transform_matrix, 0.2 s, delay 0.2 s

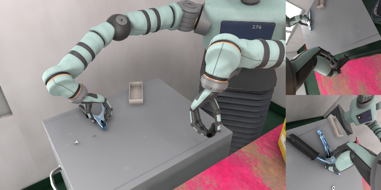R 552 -453 17, 10 9 -99, -72 70 -1, 28, tips 14 19 105, 17 61 105, 3 59 105. L 623 -87 107, 38 42 -82, 6 88 48, 21, tips 12 -22 105, 18 -55 105, 3 -54 106. Camera 1146 -91 570, -78 -26 -57, -29 96 -5
right matrix: -0.690 -0.716 0.102 0.552 -0.710 0.698 0.095 -0.453 -0.139 -0.007 -0.990 0.017; gripper: 0.028; thumb: 0.014 0.019 0.105; index: 0.017 0.061 0.105; middle: 0.003 0.059 0.105
left matrix: -0.923 0.064 0.379 0.623 0.234 0.876 0.422 -0.087 -0.305 0.478 -0.824 0.107; gripper: 0.021; thumb: 0.012 -0.022 0.105; index: 0.018 -0.055 0.105; middle: 0.003 -0.054 0.106

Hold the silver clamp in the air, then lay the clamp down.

right gripper: 0.013; thumb: 0.016 0.051 0.092; index: 0.017 0.043 0.100; middle: 0.004 0.048 0.101
left gripper: 0.018; thumb: 0.012 -0.023 0.104; middle: 0.004 -0.053 0.105
